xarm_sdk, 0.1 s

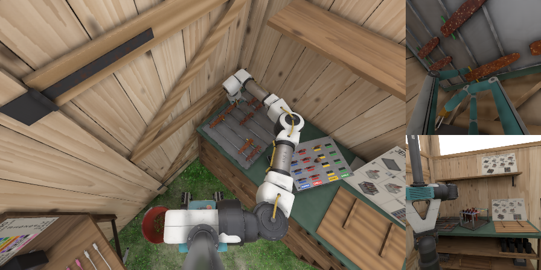R 746 -244 46, 29 -28 -92, 30 93 -20, 45, tips 0 -20 199, -38 -22 122, -19 11 200. Base. Camera 56 -8 1033, 41 0 -91, -1 -100 0
arm.set_servo_cartesian([745.8, -243.7, 46.2, -167.9, 20.6, 166.4])
arm.set_gripper_position(217)
arm.move_thumb(0.0, -19.7, 199.4)
arm.move_index(-37.8, -22.3, 121.8)
arm.move_middle(-19.5, 11.5, 200.2)
base.move(0.0, 0.0, 0.0)

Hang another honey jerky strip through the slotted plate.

arm.set_servo_cartesian([728.1, -228.1, 100.5, -167.4, 20.6, 168.9])
arm.set_gripper_position(144)
arm.move_thumb(0.0, -17.5, 199.2)
arm.move_index(-37.6, -22.3, 121.6)
arm.move_middle(-16.9, 7.8, 199.2)
base.move(0.0, 0.1, 0.0)
